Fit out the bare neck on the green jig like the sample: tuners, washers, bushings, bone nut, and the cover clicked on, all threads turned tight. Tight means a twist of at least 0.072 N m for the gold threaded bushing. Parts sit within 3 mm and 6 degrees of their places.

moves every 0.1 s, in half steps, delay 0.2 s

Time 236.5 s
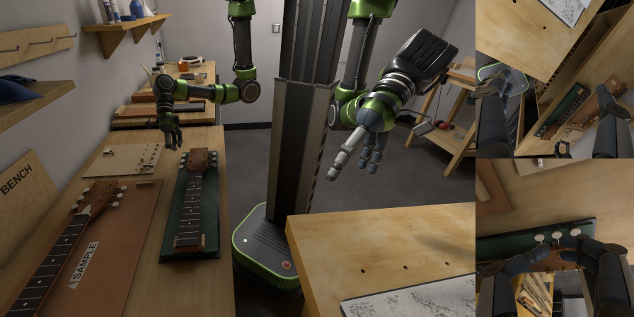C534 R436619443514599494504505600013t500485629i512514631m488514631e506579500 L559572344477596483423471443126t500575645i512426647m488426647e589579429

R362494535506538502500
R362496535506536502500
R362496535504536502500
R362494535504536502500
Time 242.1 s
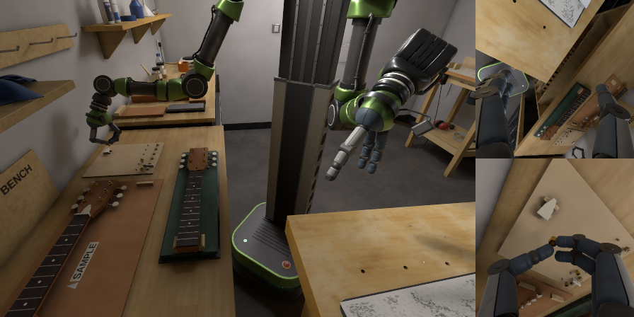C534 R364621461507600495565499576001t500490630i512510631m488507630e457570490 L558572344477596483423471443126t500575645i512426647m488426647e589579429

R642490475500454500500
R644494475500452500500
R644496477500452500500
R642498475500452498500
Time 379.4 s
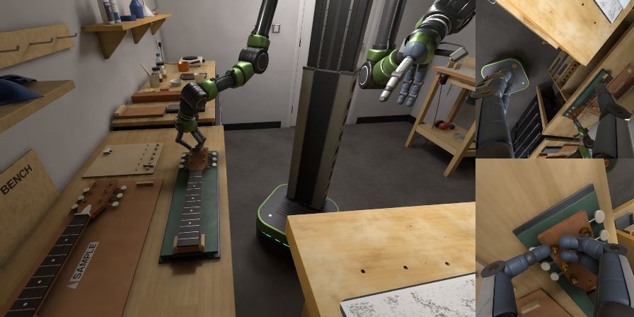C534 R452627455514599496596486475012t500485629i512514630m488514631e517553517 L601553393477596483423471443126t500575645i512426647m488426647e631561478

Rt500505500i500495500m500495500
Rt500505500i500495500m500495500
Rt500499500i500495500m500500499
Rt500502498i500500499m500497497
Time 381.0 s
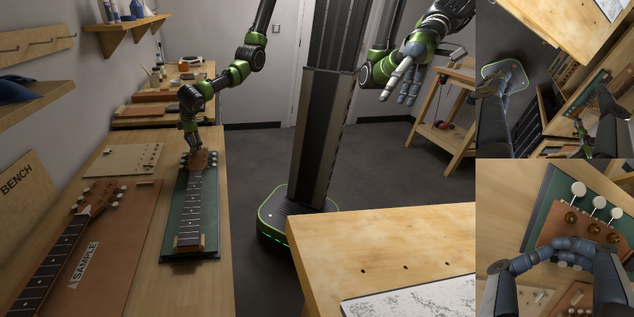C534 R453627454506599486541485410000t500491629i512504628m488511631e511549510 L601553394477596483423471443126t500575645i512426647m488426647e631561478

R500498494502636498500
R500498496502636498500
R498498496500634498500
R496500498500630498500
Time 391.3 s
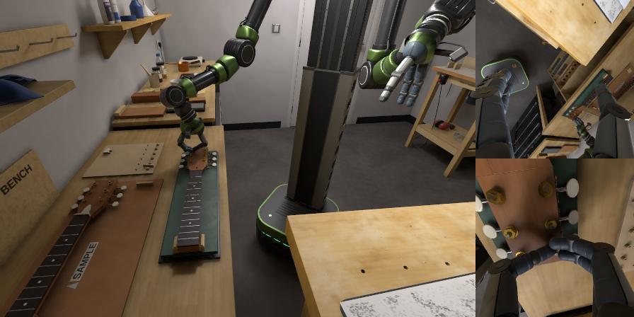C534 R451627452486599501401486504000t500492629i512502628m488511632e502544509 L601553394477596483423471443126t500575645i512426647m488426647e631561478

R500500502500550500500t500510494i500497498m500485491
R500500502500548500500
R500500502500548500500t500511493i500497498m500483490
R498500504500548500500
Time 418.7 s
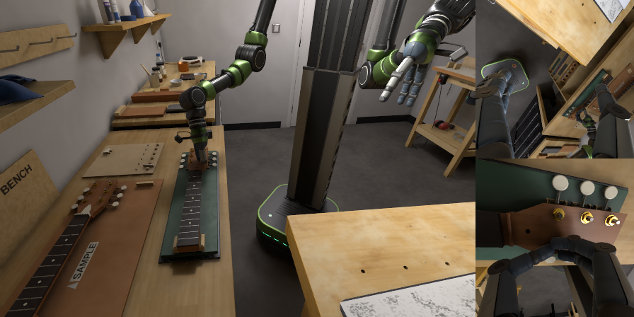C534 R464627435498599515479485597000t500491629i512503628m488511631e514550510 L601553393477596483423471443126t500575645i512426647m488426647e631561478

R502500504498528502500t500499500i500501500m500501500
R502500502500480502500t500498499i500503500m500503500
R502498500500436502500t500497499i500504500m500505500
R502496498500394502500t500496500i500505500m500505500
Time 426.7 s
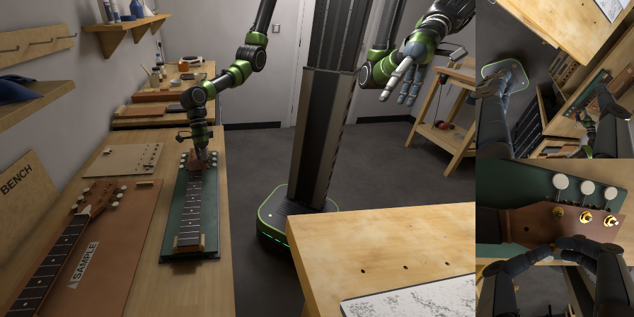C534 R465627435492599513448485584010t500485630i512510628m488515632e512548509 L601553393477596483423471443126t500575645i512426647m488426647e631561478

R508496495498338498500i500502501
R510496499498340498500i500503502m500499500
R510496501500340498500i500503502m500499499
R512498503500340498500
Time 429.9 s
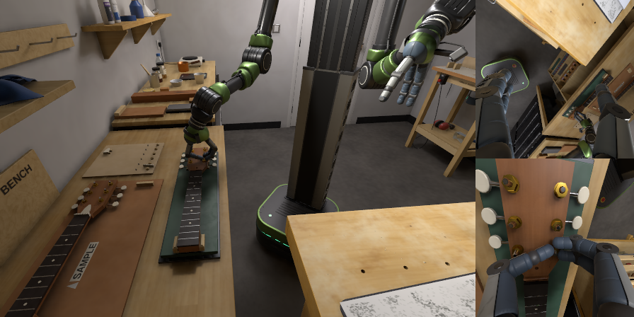C534 R466627437515599501598485509001t500490629i512506629m488511631e520551510 L601553393477596483423471443126t500575645i512426647m488426647e631561478

R508498499502652502500i500498499
R506498496502652500500m500493496
R504498496502652500500
R504498496502652498500
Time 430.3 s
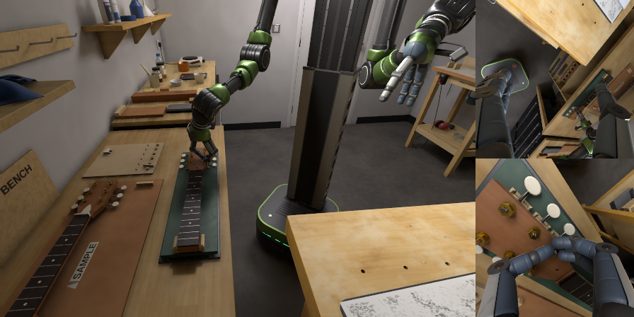C534 R468627436512599490580485442000t500491629i512505628m488511631e517548505 L601553394477596483423471443126t500575645i512426647m488426647e631561478

R502498496502650498500
R500498496502650498500
R498498496502638498500
R498498498502620498500
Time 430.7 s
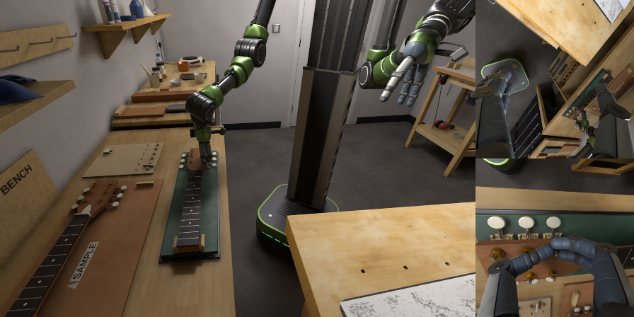C534 R468628434500599485502485401000t500491629i512504628m488512631e511541496 L601553393477596483423471443126t500575645i512426647m488426647e631561478

R498498500502588498500t500503499m500495498
Rt500499500m500499500
R500496502500514498500t500498500i500502500m500501500
R502494504500480498500t500496500i500503500m500503500
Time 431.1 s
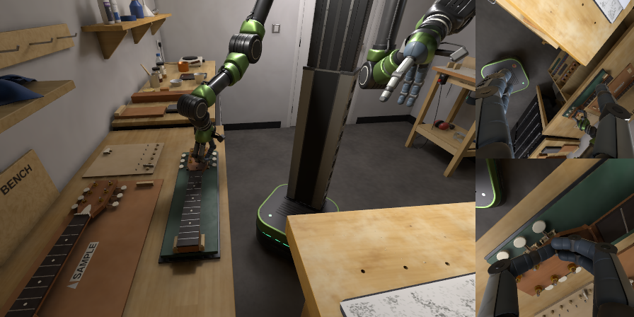C534 R468627434492599488450486415000t500492629i512504628m488512632e507537493 L601553393477596483423471443126t500575645i512426647m488426647e631561478

R502494506500458498500t500495500i500505500m500505499
R504498506500444498500i500506501m500502500
R502502506500450500500t500497501i500506502
R502502504500466500500m500499500
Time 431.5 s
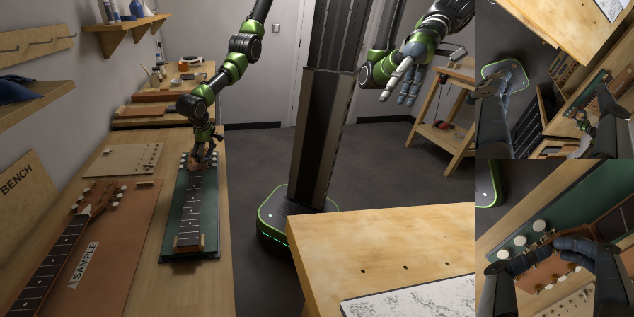C534 R468627434495599487464486408008t500487629i512509628m488515631e508538493 L601553393477596483423471443126t500575645i512426647m488426647e631561478

Ri500503501
R502498502i500502501
hold
hold
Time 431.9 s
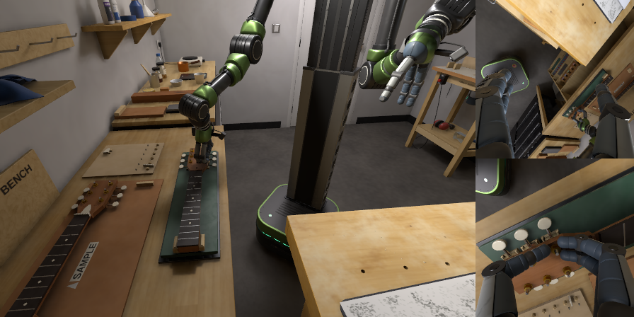C534 R468628435497599487478486403011t500485630i512513630m488514631e508538493 L601553393477596483423471443126t500575645i512426647m488426647e631561479

hold
R500498500498512500500
R500496496498522500500t500504500i500496500m500495499
R498496496t500505500i500495500m500494499
R500496498500514500500t500505500
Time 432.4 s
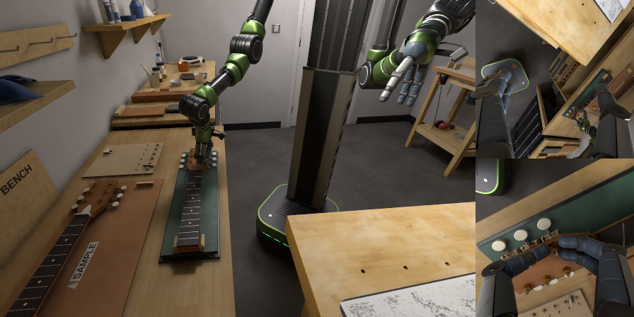C534 R468628434497599486475486404011t500485630i512513630m488514631e508538493 L601553393477596483423471443126t500575645i512426647m488426647e631561478

R500498502t500505500i500495500m500495500
Rt500500499i500495500m500500501
R500500502500508500500t500501499i500501500m500499499
R500500502500514500500t500503498i500500499m500497498
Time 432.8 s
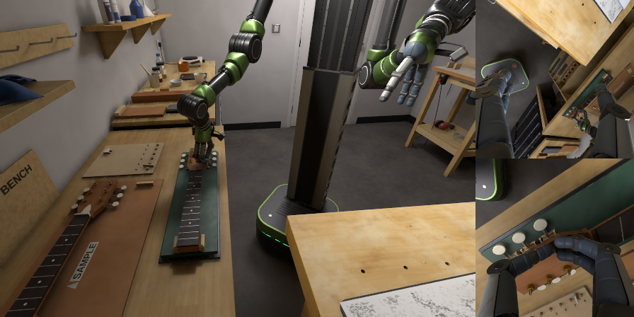C534 R468627434496599487468486406001t500490630i512507630m488510632e507537493 L601553393477596483423471443126t500575645i512426647m488426647e631561479

R500500502500514500500t500505497i500499498m500496497
Rt500506497m500495497
Ri500498499
Rt500506497m500494497
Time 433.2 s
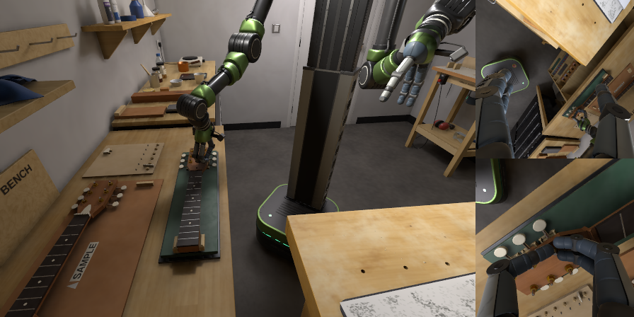C534 R467627434495599487462486409001t500490629i512506629m488510631e507537492 L601553393477596483423471443126t500575645i512426647m488426647e631561478

Ri500498499
Rt500507496m500493496
Ri500498499m500492496
R502500502498502500500t500508495
R502500504t500509495i500498499m500491495
hold
R502500502500516500500t500510494i500498499
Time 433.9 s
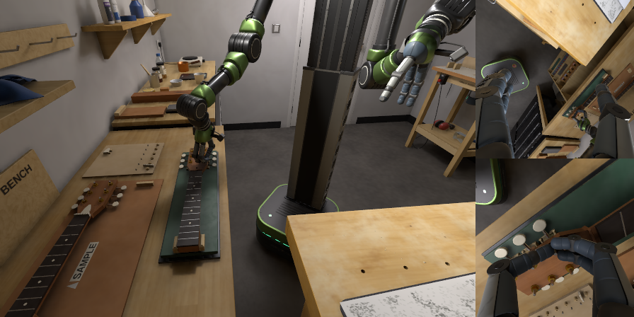C534 R468627434495599487461486409000t500491629i512503628m488511631e507537493 L601553393477596483423471443126t500575645i512426647m488426647e631561478

R500498500500538500500m500489494
R500498498500564500500t500510494i500498499m500488494
R500498498500582500500
R498498498500592500500t500511493i500498499m500487493
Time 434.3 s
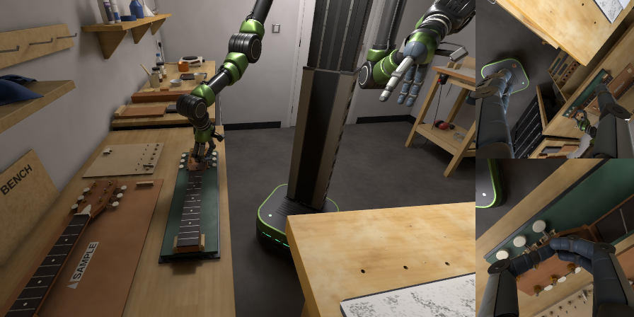C534 R468627434494599487455485412000t500492629i512502627m488511632e507537493 L601553393477596483423471443126t500575645i512426647m488426647e631561478

R498498496500598498500
R496500498500598498500t500511492i500497498m500486491
R496500498500596498500
R496500498500588500500t500512492i500496498m500485491
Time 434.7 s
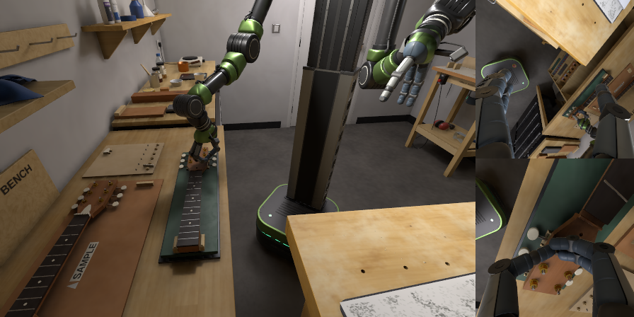C534 R467627433488599492416485448000t500492629i512501627m488511632e505537494 L601553393477596483423471443126t500575645i512426647m488426647e631561478

R496498500498580500500
R498498500498570500500t500513491m500484490
R498498502498560500500
R498498502498554500500t500514490i500496497m500483489
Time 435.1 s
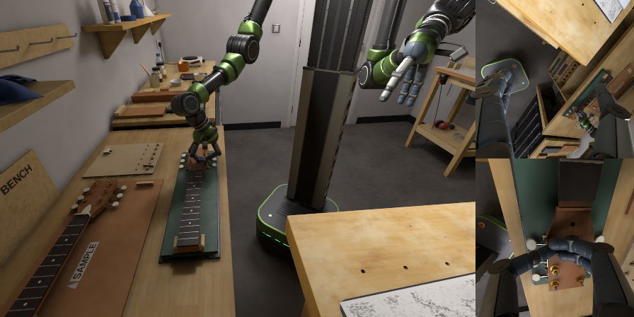C534 R466627433486599498402486487000t500492628i512501627m488512632e505539497 L601553393477596483423471443126t500575645i512426647m488426647e631561478

R498500502498550500500
R498500502500548498500t500515490i500495497m500482489
R498500502500548498500
R498500502500548500500t500515489i500495496m500481487
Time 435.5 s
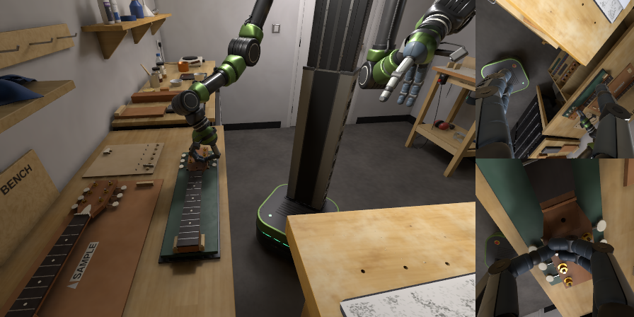C534 R466627433486599503403486522000t500492628i512500627m488512632e507542501 L601553393477596483423471443126t500575645i512426647m488426647e631561478

R498500502498548500500
R500500502498548500500t500516488i500494496m500480487
R498500502498548500500
R500500502500542500500t500517488m500479486
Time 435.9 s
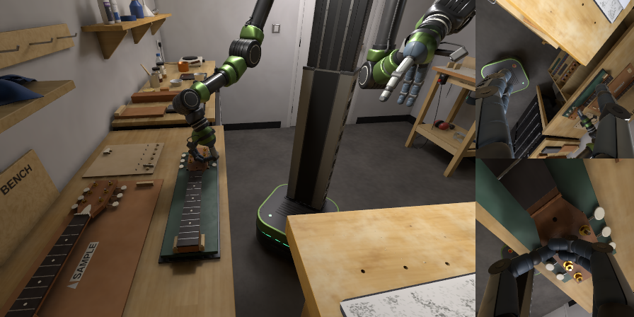C534 R466627433487599506411486543000t500492628i512500627m488512632e508543502 L601553393477596483423471443126t500575645i512426647m488426647e631561478

Rt500517487i500493495m500478485
hold
Rt500518486m500477484
hold
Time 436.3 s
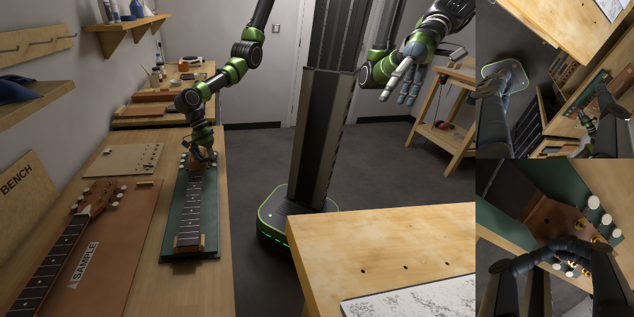C534 R465627433489599508423486562000t500492628i512499627m488512632e509545505 L601553394477596483423471443126t500575645i512426647m488426647e631561478

Ri500492494m500476483
Rt500515489i500494495m500481488
Rt500505497i500498499m500493497
Rt500499500i500501500m500501500
Rt500498500i500502500m500502500
Rt500496500i500504500m500504500
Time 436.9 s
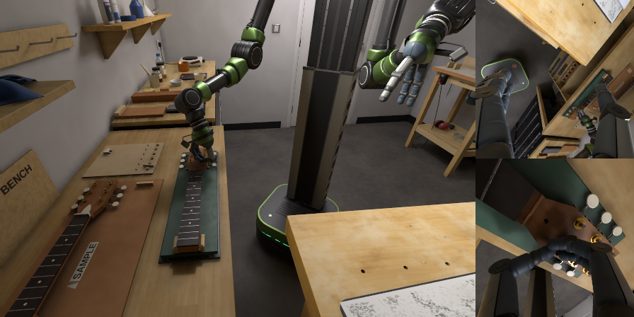C534 R465627433489599509424486563000t500492628i512499627m488512632e509545505 L601553393477596483423471443126t500575645i512426647m488426647e631561478

Rt500495500i500504500m500505500
Rt500495500i500510502m500504499
Rt500497501i500510503m500500499
Rt500498501i500508503m500497499
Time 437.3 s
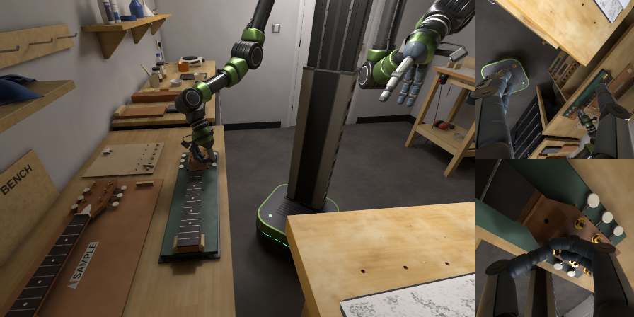C534 R465628433489599509424486564005t500488629i512503627m488517632e509545505 L601553393477596483423471443126t500575645i512426647m488426647e631561478

Ri500505502
R500494502
R500474504
R502452504500494500500
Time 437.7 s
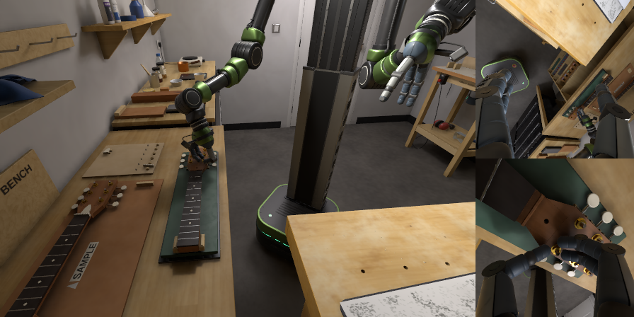C534 R465627433489599509424486564011t500485629i512513630m488515631e509545505 L601553393477596483423471443126t500575645i512426647m488426647e631561478

R507440514500466498500
R512440525500432498500
R518456533496400506500
R524472540487384517500
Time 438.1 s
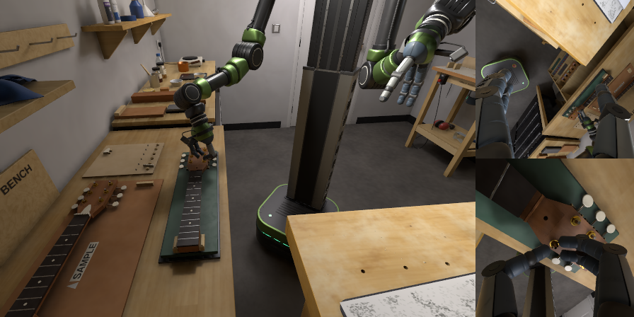C534 R466621434489599508419487557011t500485629i512514630m488514631e510547507 L601553393477596483423471443126t500575645i512426647m488426647e631561478

R527488544480376531500
R529494546480376539500
R529496546487374543500
R529496544501372542500
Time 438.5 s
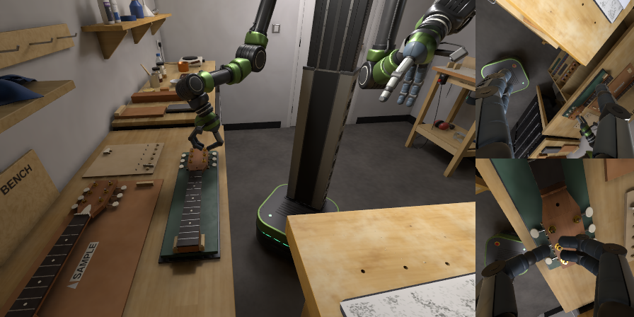C534 R468617438481598494402481509011t500485629i512514630m488514631e515551512 L601553393477596483423471443126t500575645i512426647m488426647e631561478

R527496544516372539500
R527498544528372538500
R527498544536374536500
R529498546540374535500
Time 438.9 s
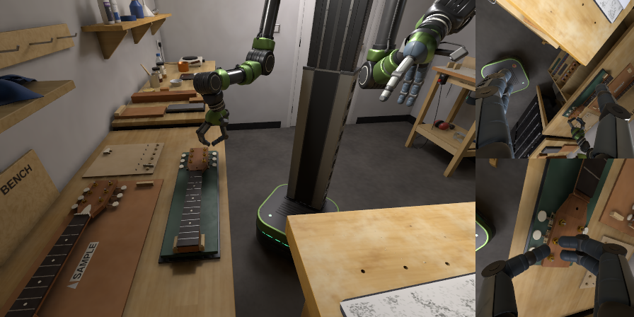C534 R472616445470591473425460447011t500485629i512514630m488514631e525556522 L601553394477596483423471443126t500575645i512426647m488426647e631561478

R529496548542374531500
R529496550547374525500
R527496550551376513500
R525496548558378502500
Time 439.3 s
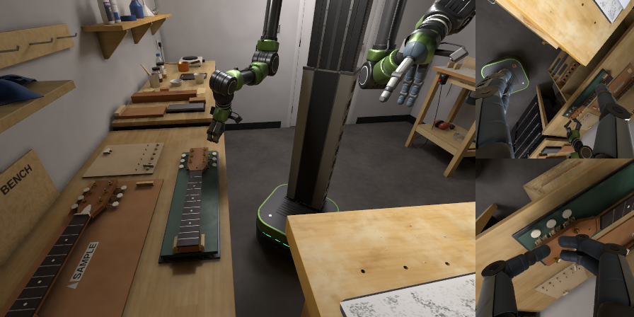C534 R477616452474592471495468405011t500485629i512514630m488514631e533559529 L601553393477596483423471443126t500575645i512426647m488426647e631561478

R523496546563382486500
R521496543564384474500
R515496543554382471500
R507498541540376472500
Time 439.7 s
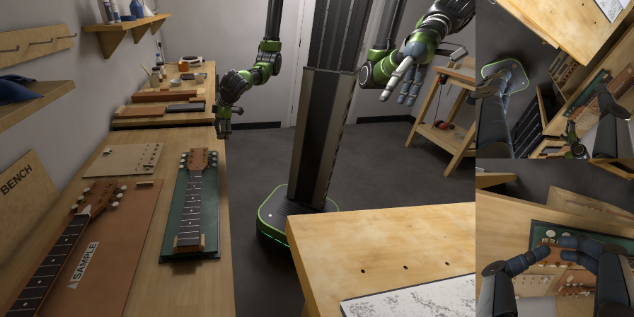C534 R481615459486598484550493414011t500485629i512514630m488514631e534559531 L601553394477596483423471443126t500575645i512426647m488426647e631561478

R487500517523370477500
R467500488509366481500
R450502459499364482500
R440502440491366483500
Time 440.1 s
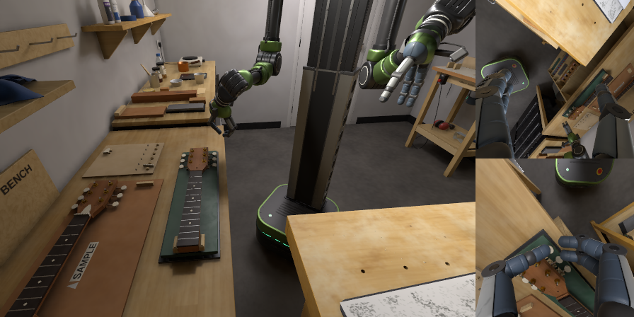C534 R483615465504600506593498463011t500485629i512514630m488514631e535560533 L601553393477596483423471443126t500575645i512426647m488426647e631561478

R427504423487370485500
R419508413485380489500
R429522423486410493500
R448536443490444495500
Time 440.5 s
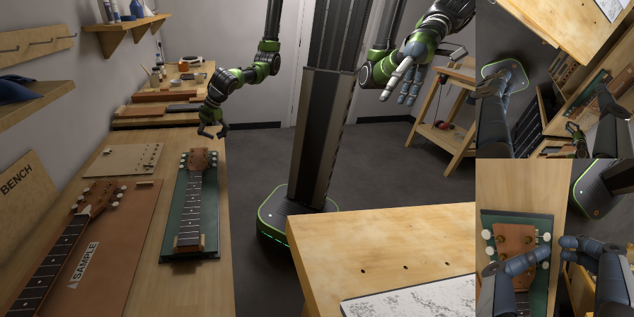C534 R473616455509599510590487542011t500485629i512514630m488514631e530559528 L601553393477596483423471443126t500575645i512426647m488426647e631561478

R470538468
R487530487498490498500
R496520496500496498500
hold
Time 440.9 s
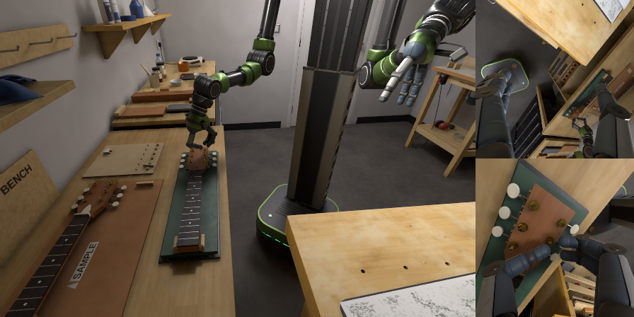C534 R464621446509599509571487569011t500485629i512514630m488514631e524556522 L601553393477596483423471443126t500575645i512426647m488426647e631561478

R502506500
hold
hold
hold
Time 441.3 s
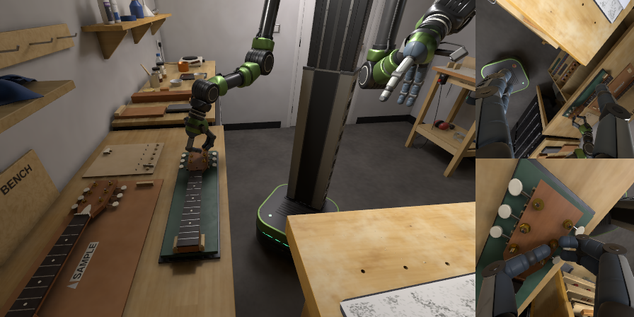C534 R464623446510599509570487570011t500485629i512514630m488514631e523556522 L601553394477596483423471443126t500575645i512426647m488426647e631561478

hold
R502506504502502500500
R500512506
R500516506
R500514504t500504500i500496500m500495500
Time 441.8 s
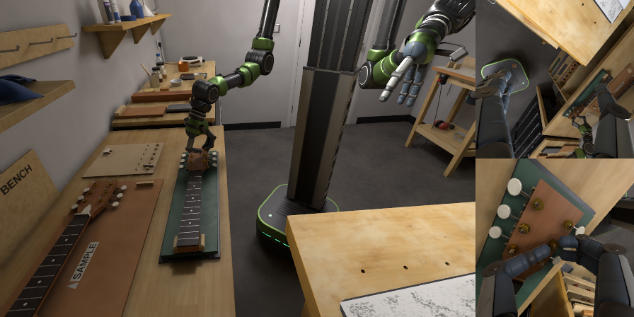C534 R464624446510599509571486569011t500485629i512514630m488514631e523556522 L601553393477596483423471443126t500575645i512426647m488426647e631561478

Rt500505500i500495500
R502506502t500505500m500495500
R502502502500502500500t500505500i500495500m500495500
R502502502500506500500t500505500i500495500m500497500
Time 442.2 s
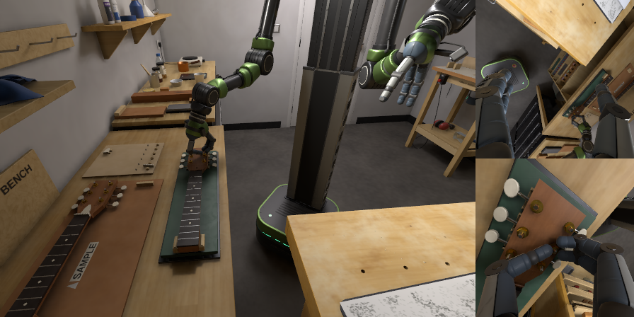C534 R464626446510599510571486569003t500490629i512510630m488510631e523556521 L601553393477596483423471443126t500575645i512426647m488426647e631561478

R504502504500532500500t500501500i500501500m500499500
R506502506500562500500t500502498i500500499m500498498
R508502506500598500500t500505496i500498498m500496497
R508502506500624500500t500506495i500496498m500495497
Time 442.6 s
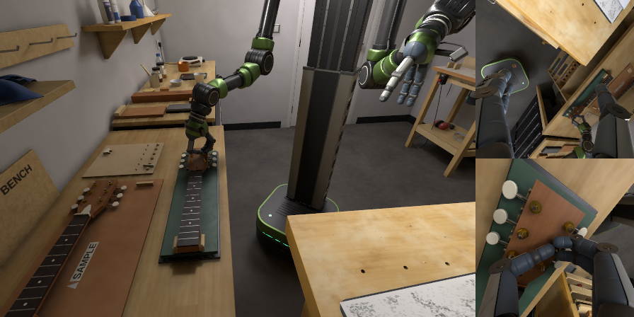C534 R464626446511599508579486559000t500491630i512507630m488508631e523556521 L601553393477596483423471443126t500575645i512426647m488426647e631561478

R510502505500640500500
R510502503500646502500t500506496
R508500501502650502500
R508500499502650502500
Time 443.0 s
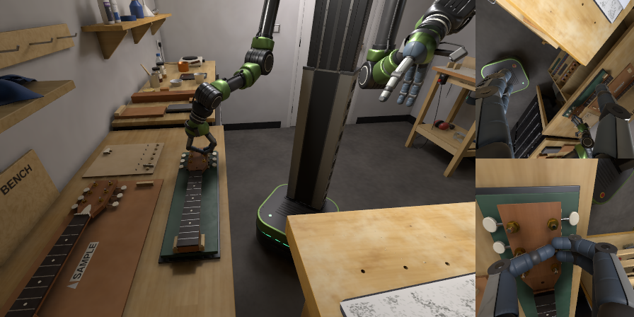C534 R465627447515599500599485505000t500491629i512504629m488508630e523555519 L601553394477596483423471443126t500575645i512426647m488426647e631561478

R506500496502650502500
R504500496502650500500
R504500494502650500500
R502500494502650500500
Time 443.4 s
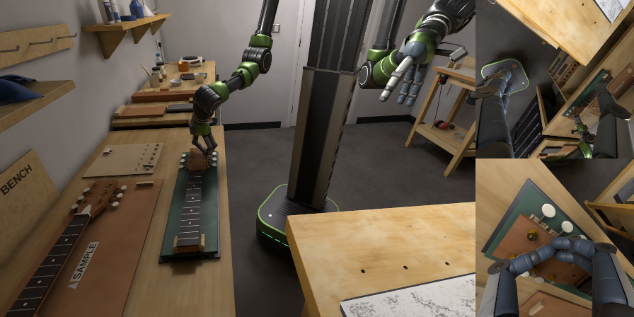C534 R467627446510599489571485432000t500491629i512504628m488509630e520552512 L601553394477596483423471443126t500575645i512426647m488426647e631561478

R500500494502650500500
R498500494502650498500
R496500496502650498500
R494500496502650498500
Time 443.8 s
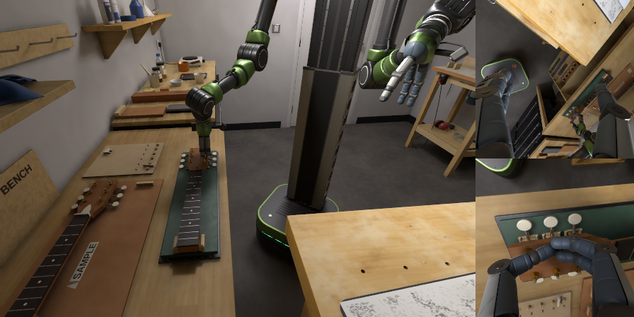C534 R467627444499599485500485401000t500492628i512504628m488509630e515548506 L601553394477596483423471443126t500575645i512426647m488426647e631561478

R494500498500650498500
R492500499500650498500
R492500501500650498500
R492500503500650498500
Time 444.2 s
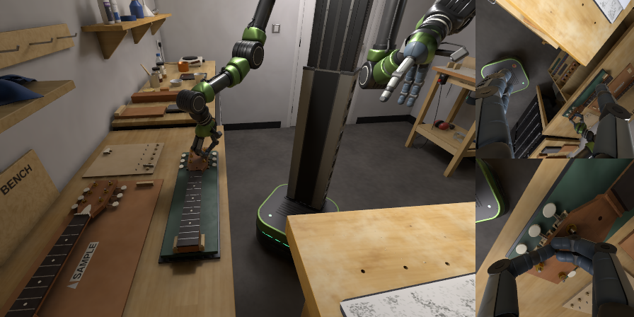C534 R466627443487599491422485440000t500492628i512504628m488509630e509545504 L601553393477596483423471443126t500575645i512426647m488426647e631561478

R492500505498650498500
R492500505498650498500
R492500507498650498500
R494500508498650498500
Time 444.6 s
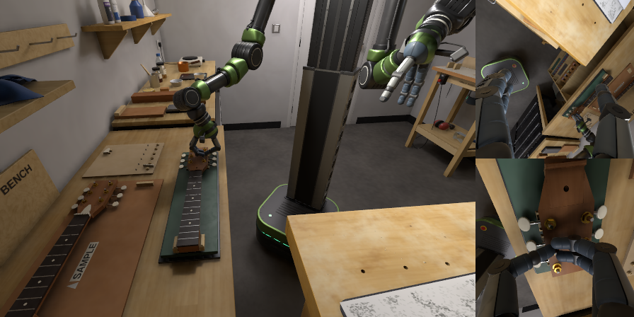C534 R465627443485599501401485505000t500492628i512504628m488509630e509546507 L601553393477596483423471443126t500575645i512426647m488426647e631561478

R495502510498650500500
R497502510498650500500
R497500512498648500500
R499500512496642500500
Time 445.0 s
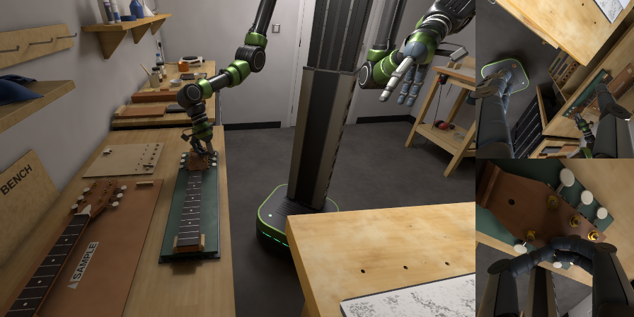C534 R464627444491599512436485575000t500492628i512504628m488509630e513551513 L601553393477596483423471443126t500575645i512426647m488426647e631561478

R501500510496622502500
R503500508498598502500t500504498m500495498
R504500506498562502500t500502499m500498499
R504500504498528502500t500499500i500501500m500501500
